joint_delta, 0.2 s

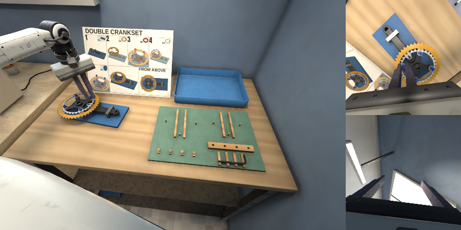R joints 167 -6 147 8 88 57 -124, 384 -15 1883, 63 71 32, 44 2 -90, 128. L joints 82 71 -84 69 -92 88 -114, 466 559 929, 0 0 -100, -93 36 0, 12. Torso joints 391. Base. Head 22 48. Camera 143 30 1359, 62 26 -74, 38 -92 0

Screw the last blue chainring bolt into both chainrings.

R499501500498500500501500 L519501473502508491238488 B500500500
